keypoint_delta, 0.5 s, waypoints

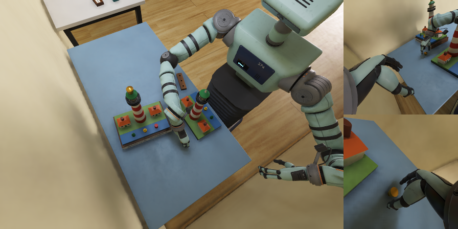R 94 781 185, 0 100 0, 43 0 -90, 37, tips 13 5 106, 13 73 105, 5 36 62. L 400 599 51, -17 90 40, 92 0 40, 59, tips 12 -4 104, 18 -76 105, 4 -75 105. Base. Camera 819, 4 92 39, 100 -5 0

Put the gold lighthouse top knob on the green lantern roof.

R502514500509501480489501520t499515499i499484500m500500500 L500500500504500502496500498t500500500i500500500m500500500 B500500500
